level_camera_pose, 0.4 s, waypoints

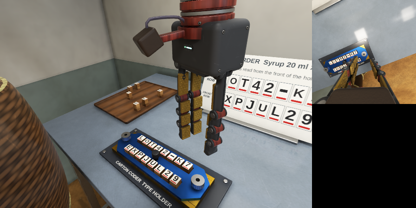R 59 196 233, 0 100 0, 45 0 -90, 42. Base. Camera 370, -4 49 87, 100 9 0
R515549308500600500545500410042 B500500500

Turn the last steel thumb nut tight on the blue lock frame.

done
